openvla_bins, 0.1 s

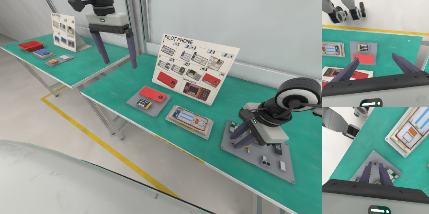R 307 141 438, 0 65 76, 1 -76 65, 28. L -178 -194 469, 0 65 76, -95 -23 20, 128. Base. Camera 463, 0 -65 -76

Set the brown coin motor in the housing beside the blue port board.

128 130 130 128 128 128 55 128 128 128 128 128 128 255 128 128 128
